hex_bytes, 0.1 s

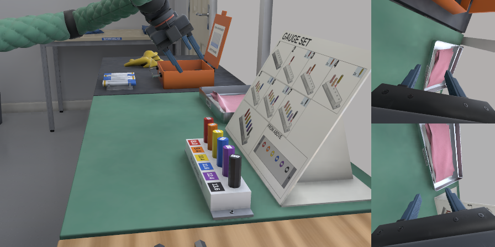R 10 192 1155, 52 85 8, 84 -52 15, 60. L -21 191 1346, 52 85 9, 84 -52 14, 60. Base. Camera 362, 0 31 95, 100 0 0

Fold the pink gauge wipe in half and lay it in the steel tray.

done
